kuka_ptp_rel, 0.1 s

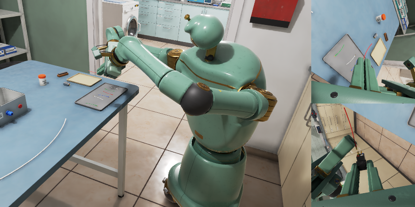R joints 102 72 -52 124 131 -65 -84, 540 -179 170, 38 77 -51, -21 -47 -86, 16. L joints 128 4 -79 83 -104 63 -128, 589 -186 181, 24 -73 -64, -35 -68 64, 1. Torso joints 86. Camera 906 673 548, -50 -72 -48, -84 53 9

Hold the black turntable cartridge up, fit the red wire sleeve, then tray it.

R: GRIP(0.0)
L: GRIP(0.2)
